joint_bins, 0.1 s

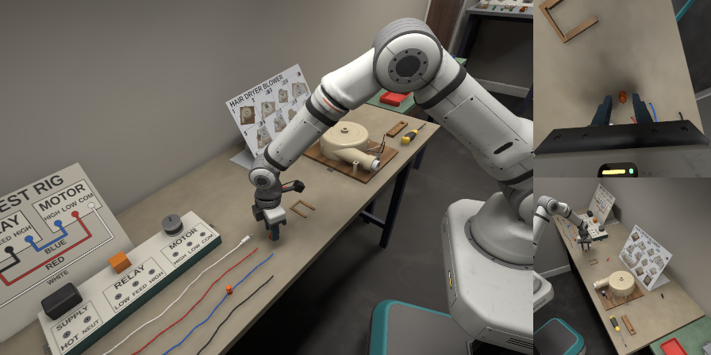R joints -7 44 98 0 38 -36, 618 71 33, 0 0 -100, -68 73 0, 35. Torso joints 554. Base. Camera 395 580 701, 31 -70 -64, -94 -33 -8

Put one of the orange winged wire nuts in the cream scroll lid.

128 129 128 128 127 128 82 128 128 128 128
